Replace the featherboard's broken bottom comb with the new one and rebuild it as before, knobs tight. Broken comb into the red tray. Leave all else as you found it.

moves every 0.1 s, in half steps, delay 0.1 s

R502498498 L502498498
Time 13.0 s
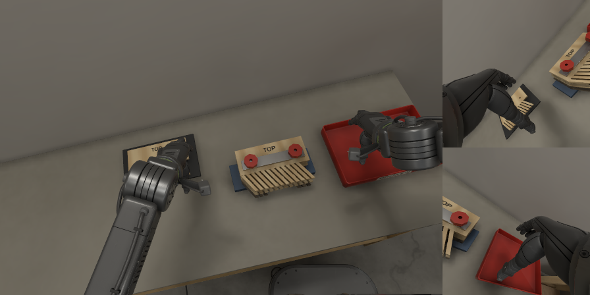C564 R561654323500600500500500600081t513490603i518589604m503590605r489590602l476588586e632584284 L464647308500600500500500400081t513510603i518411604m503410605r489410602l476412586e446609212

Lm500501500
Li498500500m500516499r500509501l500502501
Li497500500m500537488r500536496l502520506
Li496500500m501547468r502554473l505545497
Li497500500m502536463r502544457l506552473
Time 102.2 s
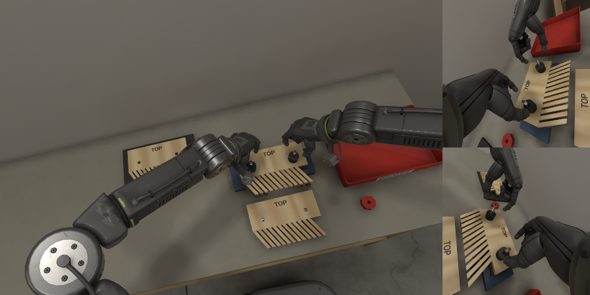C564 R529671328492599490421500561026t513512605i513567605m505537562r492534556l482533551e615605286 L499671322510599494447500415028t513488605i513433605m505464562r492466556l482467550e432604254

R500518498e492502504 L500520498
R502538498 L500540496
R502558498502500500500 L500560496e508520514
R502566498t500503500i500497500 L500566496t500497500i500503500
R500558498 L500556498
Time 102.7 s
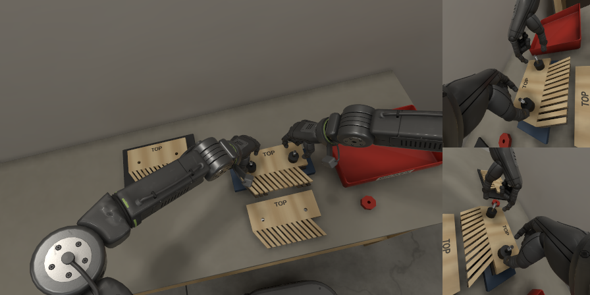C564 R529675328492599490421500561026t513512605i513567605m505537562r492534556l482533551e614606287 L499676322510599494447500415028t513488605i513433605m505464562r492466556l482467550e432606255

R500542498t500508499i500493499m500500499r500500499l501500498 L500542498t500492499i501507499m500500499r500500498l500500499
R500522498t500501500i500499500m499500500r500499500l501500500 Lt499500500i500501500m499500500r500500499l501500500
Rt500506499i500494499m500500499r500500499l500500499 Lt500494499i500505499m500500499
Rt500498500i500501500m500500501r500500501l500500501 Lt499501500i499499500m500500501r500500501l500500501
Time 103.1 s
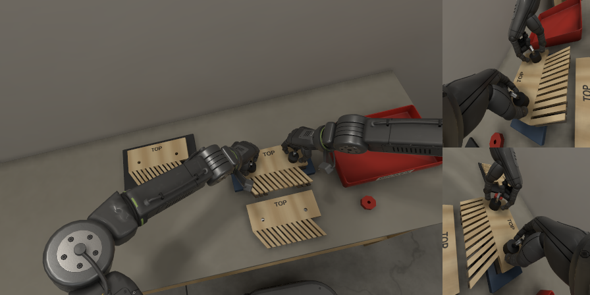C564 R529683328492599490421500561019t513518604i513561605m505536562r492534555l482533550e613609288 L499683322510599494447500415020t513483604i513439605m505464562r492466555l482467549e433609257

Rt500501500i500499500 Lt500498500i500501500
Rt500501500i500499500m500500501 Lt500499500i500501500
Rt500507499i500493499m500500498r500500498l500500499 Lt501493499i501506499m500500499r500500499l500500499
Rt500501500i500501500m500500499r500500499l500499500 Lt500501500i500499500m500499500r500499500l501500500
Rt500505499i500496499l500500499 Lt500495500i500503500m500500499r500500499l500500499
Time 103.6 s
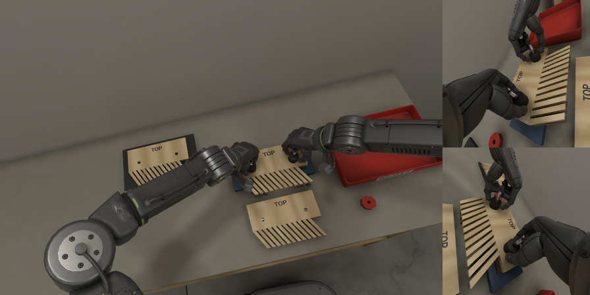C564 R529684328492599491421500561015t513520604i513559605m505536562r492534556l482533550e613610288 L499684322510599494447500415016t513481604i513441604m505464562r492466555l482467550e433609257

Rt500498501i500502501m500500501r500500501l500500501 Lt501491498i501508499m500500498r500500498l500500498
Ri500500501 Lt501486497i501513497m500500497l501500498
Rt500502500i500499500l501500500 Lr500500498l501500498
Rt501511498i501491498m500500498r500500498l500500498 Lt501486497i501512497m500500497r500500498l501499498
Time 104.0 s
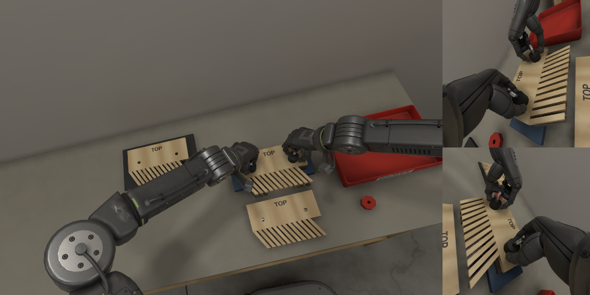C564 R529684328492599491421500561016t513519605i513560605m505536562r492534555l482533550e613610288 L499684322510599494447500415013t513478604i513442605m505464560r492466554l482467548e433609257

Rt501517496i501485496m500500497l501500498 Li502512497r500500498l500500498
Rr500500497l500500498 Lm500500497r500500498l500500498
Rm500500497l501500498 Lr500500498l500500498
Ri502487497r500500498
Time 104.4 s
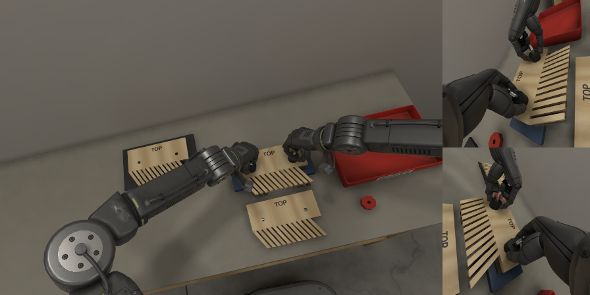C564 R529684328492599491421500561011t512522604i513557605m505536559r492534553l482533549e613610288 L499684322510599494447500415012t513478604i514443605m505463557r492466551l482467546e433609257

Rm500500497r500500498l500500498 Li501513497m500500498r500500498l500499498
Rr500500498l500500498
hold
Rt502515496m500500498r500500498l500500498 Lm500499498r500499499l500499499
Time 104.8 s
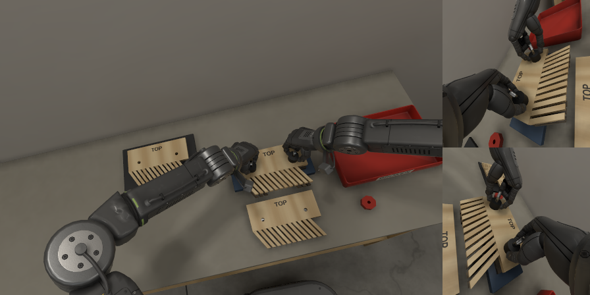C564 R529684328492599491421500561011t512522604i513557605m505536556r492534551l482533546e613610288 L499684322510599494447500415012t512478604i513443605m505463555r492466549l482466544e433609257

hold
hold
R500484498m500501498r500501498l500501499 L500484496
R500464498 L500464498r499499499
R500430498 L500430498
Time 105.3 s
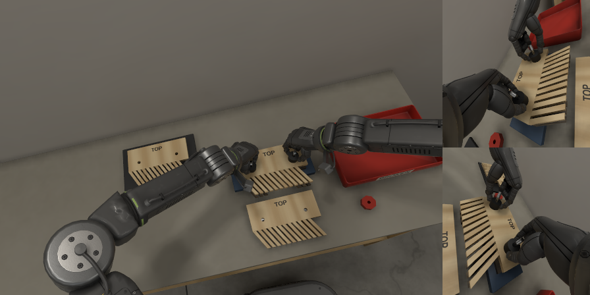C564 R529683328492599491421500561012t512522604i513557605m505537554r492534548l482534544e613609288 L499683322510599494447500415013t512478604i513443605m505462553r492466548l482465543e433609257

R500400500e510460486 L500402500e494462482
R496390514t501514496i502489497r499501499l500501499 L498390514e500462486
R492398532 L494398534
R486436560t501513496 L488436562
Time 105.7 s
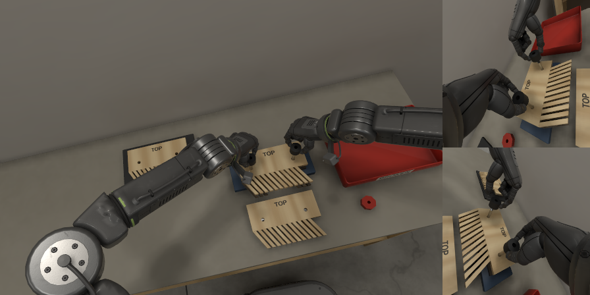C564 R529669329492599491421499561012t512522604i513557605m505537553r492535547l482535543e615604286 L499669323510599494447500415013t512478604i513443605m505462553r491465547l482465543e432604255

R484480582t502513496r500501500 L484482582
R482534590t502514496i501487496 L482536590
R484574586e438568536 L484576586
R486606576 L484606578t503486496r500499499
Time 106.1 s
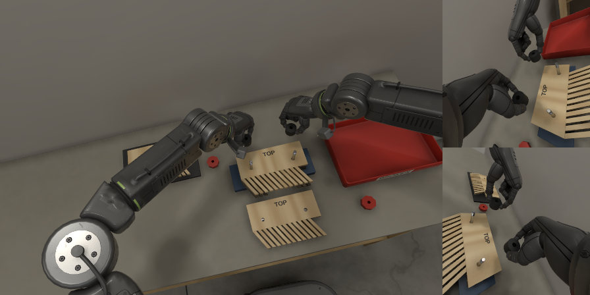C564 R526666342493599490421500561012t512523604i513557605m505537553r492536547l482535543e609607289 L497666336510599493447499415013t512478604i513443605m505462553r491465547l482465543e436606258

R488622570 L486622570e548592544
R488628564 L486628564e554600544
R488624562 L486626560502498500500e562602540
R490610550 L488610550
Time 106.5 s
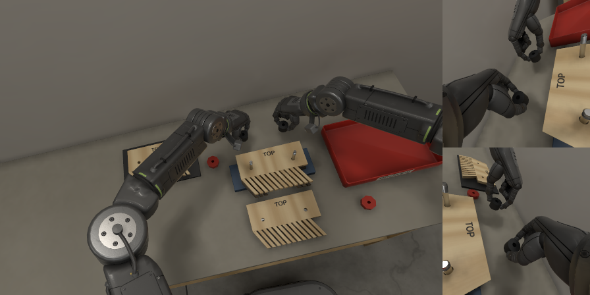C564 R524684353492599490421500561012t512523604i513557605m505537553r492536547l482535543e600620294 L494684347511599493447500415013t513478604i513443605m505462553r491464547l482465543e443620266

R492590538 L492590538
R496562522 L496562522
R498538508 L498538508
hold
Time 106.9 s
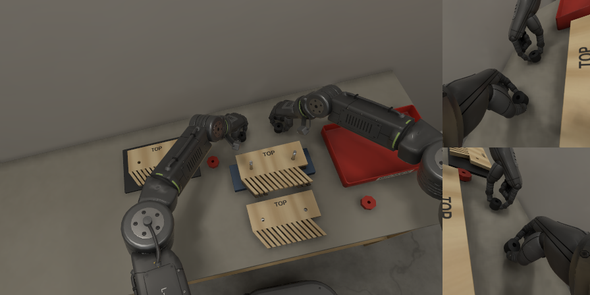C564 R523698360492599490421500561012t512523604i513557605m505537553r492536547l482535543e590633295 L493698354511599493448500415013t513478604i513443605m505462553r491464547l482465543e451633270

hold
hold
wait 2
Rt502511497i501490497 Lt501490497i501509497
Rt501504499i501497499 Lt500497499i500503499
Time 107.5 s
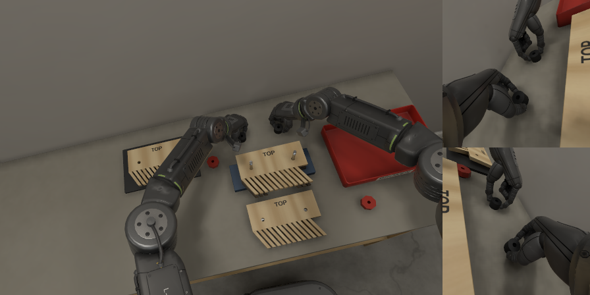C564 R523699360492599491421500561012t512523604i513557605m505537553r492536547l482535543e589635294 L493699354511599494448500415012t513478604i513443605m505462553r491464547l482465543e452634270

Rt500499500i500501500 Lt500501500i500499500
R502496498t500499500i500501500 L500498498t500501500i500499500
R502490498500504502500 L500492498500498498500t500501500i500499500
R502474498498510504500t500499500i500501500 L500474496498490496500t500501500i500499500
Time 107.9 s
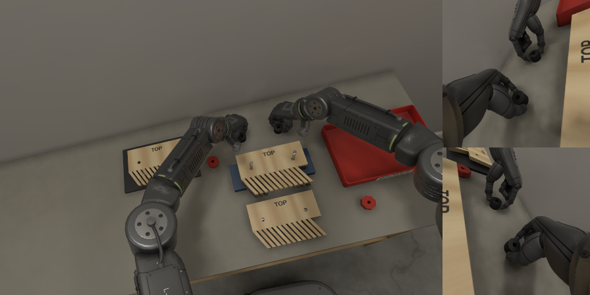C564 R523699360492599491421500561014t512521604i513558605m505537553r492536547l482535543e589635294 L493700354511599494448500415015t513479604i513441605m505462553r491464547l482465543e452634270

R502454496496518508500t500495500i500504500 L500454496498482490500t500506500i500495500r500500501
R504430494492528512500t500492500i500507500m500499504r500498502l500499501 L498430494498470486500t500506500i500494500m500501504l500500502
R508416492490536516500t500494500i500505500m500499506r500498505l500498504e538436500 L496414490498462482500i500496500m500502506r500502505l500501503e466434488
R516418480488542518500m500499507r500499504e548424494 L492418474496456480500m500501506r500501503l501502505e458420480
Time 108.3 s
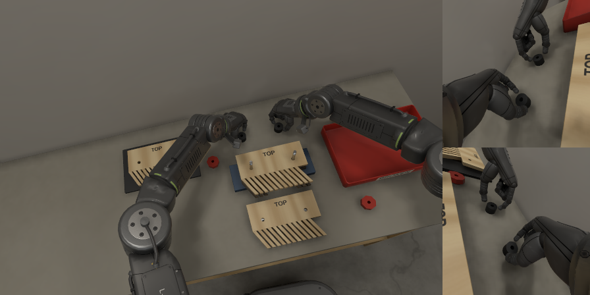C564 R523694360488599490426498567020t512517604i513562605m505537554r492535547l482535543e592631295 L493694354515599494455501411021t513483604i513437605m505463553r491464547l482465543e449631269

R528434464488544520500t501498500i500502500m500500505r500500503e560416488 L488432456496454478500t500503500i500498500m500500505r500501505l500501503e454410470
R544458442488546520500t501498500m500500504r500500502l501499502e572418478 L482458430496452476500m500499504r500501504e444410458
R556478426488546520500l501499502e580426472 L478478410496452476500r500501504l500500501e442420448
R564492412486544520500r500500502e588444466 L475492394494452474500r500500502l500500501e430450438
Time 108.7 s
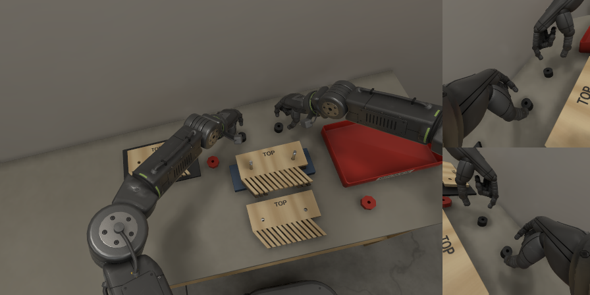C564 R526683356476596488444496583025t513513604i513566605m505536561r492534552l482533547e602618293 L491683349526596498478504403025t513487604i513434605m505464561r491466553l482466547e441616265

R563500406486544522500l500500501e600482459 L477500388494454474500r500500501e416498432
R559500406486542522500r500500502l500500501e610518455 L477500390494456476500r500500501l500500501e406536423
R556500412488542520500 L477500398496456478500e414550422
R548500428490534516500 L480498418498464482500
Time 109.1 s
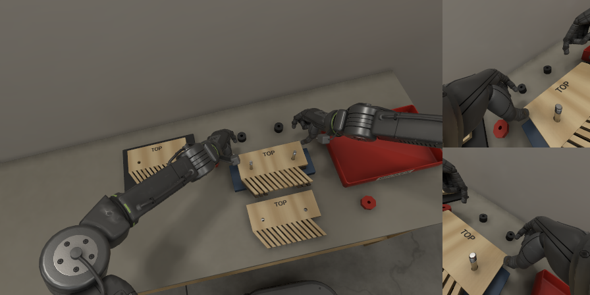C564 R535682343463592489465497594026t513512604i513566605m505536562r492534554l482532549e617612287 L488682333539592503503502400027t513488604i513434605m505463562r492466555l481466548e429612254

R538498448494526512500r500500501l500501501 L486498438498472486500l501500501
R524500470496516508500 L492498462
R512500486 L496500482498492496500
Ll500501501
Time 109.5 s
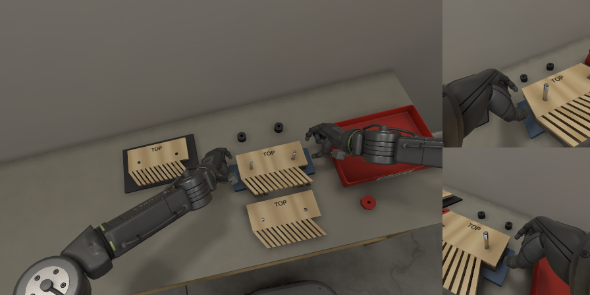C564 R542682333454589492481499598026t513512604i513566605m505536562r492534555l482533550e629617281 L486682322545589510520500402027t513488604i513434605m505463562r492466556l482467549e420618245

hold
hold
hold
R500506496 L500508498
R498516496 L502516498
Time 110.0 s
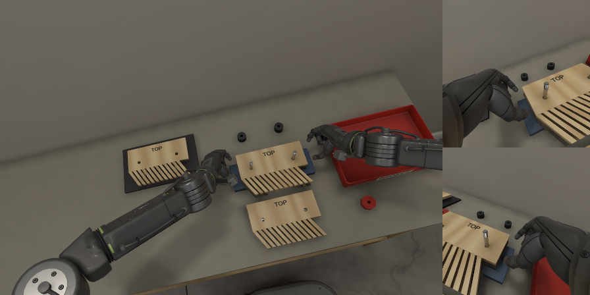C564 R542682333454588492482500598026t513512604i513566605m505536562r492534555l482533550e630618281 L486682321546588510521500402027t513488604i513434605m505463562r492466556l482467550e419618244

R496528496 L504528498502498500500
R492534496 L508534500
R490530496 L510528500
R488520496 L514520500
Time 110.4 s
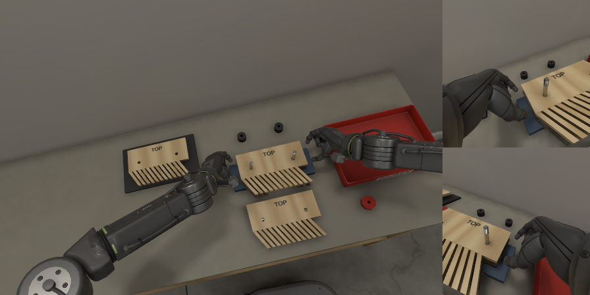C564 R542686333454588492482500598026t513512604i513566605m505536562r492534555l482533550e629620281 L486686321546588510522500402027t513488604i513434605m505463562r492466556l482467550e420621245

R486510496 L514510500
R486504494 L516504500
R486500494 L516500502
R486498496 L514498502
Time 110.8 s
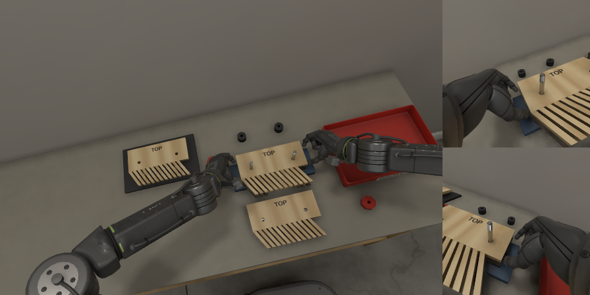C564 R540688332454588492482500598026t513512604i513566605m505536562r492534555l482533550e628622282 L488688322546588511522500402027t513488604i513434605m505463562r492466556l482467550e421623246

R488496496 L512496500
R490492496 L510492500
R492478496i501500501e492478504 L510476498t503501501
R492458496500498500500t505499501e492464502 L508458498t504501501i501500501
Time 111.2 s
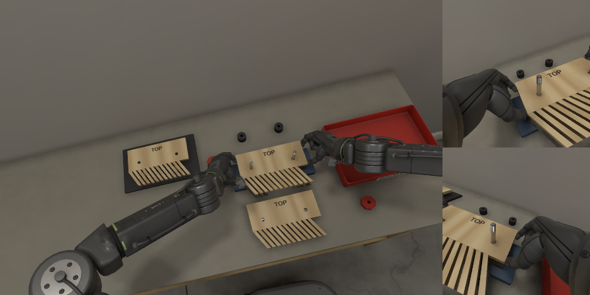C564 R538688332454588492483500598026t509513604i511567605m505536562r492534555l482533550e627622283 L489688322545588511522500403027t510487604i512434605m505463562r492466556l482467550e422623247

R494430496t506499501i502500501e498450496 L508430498t505501501e502452498
R494412494t507499501 L508412498t506501501i502499501
R494412494i503500500 L508412498t507501501
R494426494t508499500 L508428498t508501500
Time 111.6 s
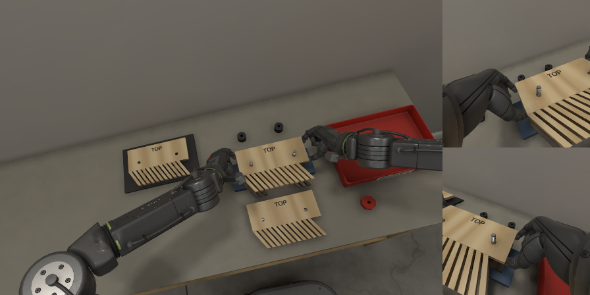C564 R538680332454589492483500598026t509512604i511566605m505536562r492534555l482533550e627616282 L489680322545588511523500403027t509488604i511434605m505463562r492466556l482467550e421618246

R494452496t509499500 L508454498i503499500
R492474496t509498500i503500500 Lt509501500
L508488498500502498500t510502500
Rt510498501i504500501
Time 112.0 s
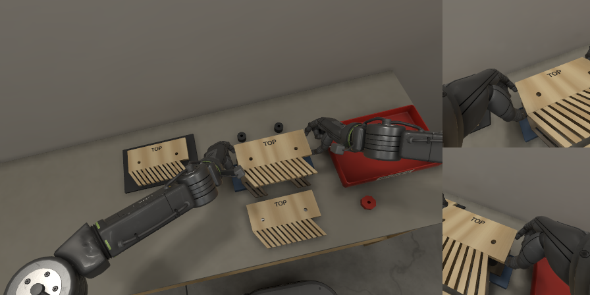C564 R538671332455589492482500598026t510512604i512567605m505536562r492534555l482533550e628611281 L489671322545589511523500403027t509487604i512433605m505463562r492466556l482467550e421613245

Lt511502501
Rt511499501 Li503499501
R492498496 L508498500t512502501
R488498506t511498500i503499500 L506498510
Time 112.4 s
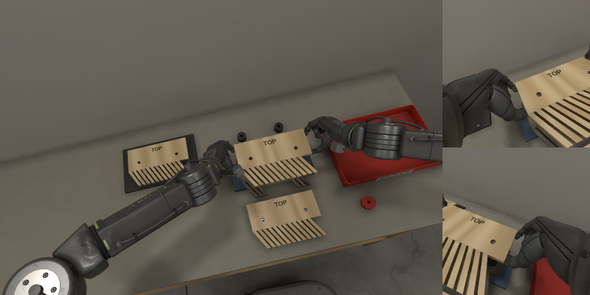C564 R539671332455589492482500598026t511513605i513567606m505536562r492534555l482533550e628611281 L489671322545588511522500403027t510487605i512434605m505463562r492466556l482467550e421612245

R486498524 L504498526t513502500i504499500
R480498552t512498499 L500498554
R474498580e442494534 L494498582e540494546
R469498606500498502500e422498542 L491498608500498498500t513502500e554494560
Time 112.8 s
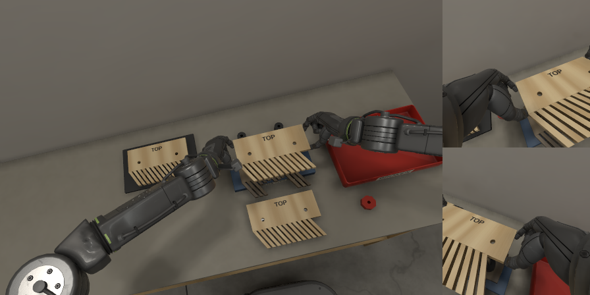C564 R538671337455589492482500598027t511511604i513566605m505536562r492534555l482533550e626611282 L488671327545589510522500402027t511488605i513434605m505463562r492466556l482467550e422612246

R465500624 L487502626i502499501e566500568
R467514624500496502500t512500500i502501500 L487514624
R469532612 L491530612504498500500
R472560584t512500501 L494560584t513501499
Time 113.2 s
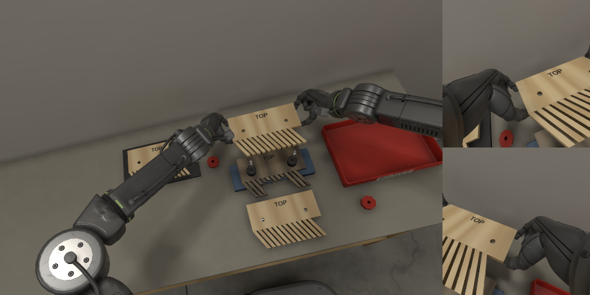C564 R534672356455589490481501598027t512511604i513566605m505536562r492534555l482533550e615612288 L484672346546588510523499403027t512488605i513434606m505463562r492466556l482467550e430612255

R478586556i502501501 L500586556504498500500
R482602528502498502500t512500501 L506602530e542560536
R486604510 L508602512502498498500i501499500e534558528
R488588500e466554506 L512586502t513501500
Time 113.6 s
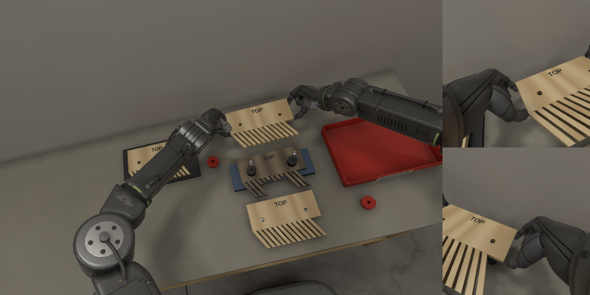C564 R532685366455589489479501598027t512512605i513567606m505536562r492534555l482533550e605624293 L482685355545589511523500403028t512488604i513433606m505463562r492466556l482467550e437621262

R490568496 L512566498
R490542494 L512540498500498500500i501499500
R490524494t513500499 L512522498
R494510496i501500500 L506510498t513500501
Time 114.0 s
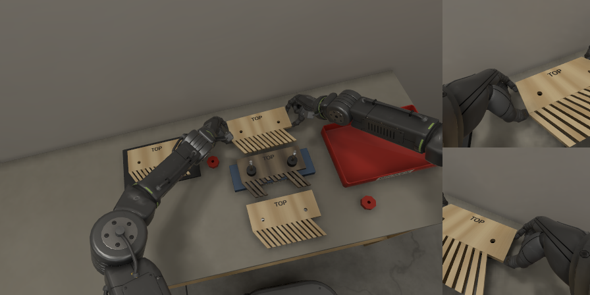C564 R532696366455589489479501598027t512512605i513567606m505536562r492534555l482533550e602631293 L482696355545588511524500403028t512489604i513434606m505463562r492466556l482467550e439626264

R498504496 L502504496i501498500
R506502498 L494502494
R514504500 L486502494t513499500
R522504502 L480502492t506499500i499501500
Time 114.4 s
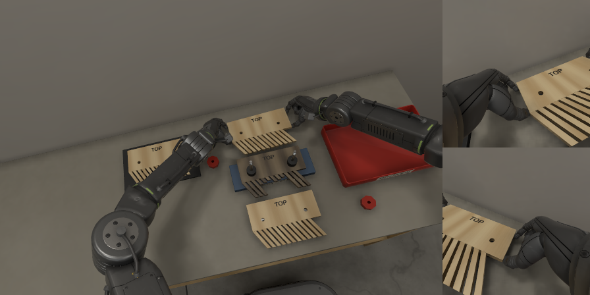C564 R533697366455589490479501598027t515512604i514567606m505536562r492534555l482533550e602632293 L481697355545589511524500403029t516489605i514432606m505463562r492466556l482467550e440627264

R524502502t507500500i499500500 L478502492t498493499i499508499r500500499l501500499
R520500502 Lt494486498i500515498m500500497r500500497l501500498
Rt496500501 L490500494t493501500i499499500m500500501r500499500l501500500
Rt491500501 Lm500500501r500500501l500500501
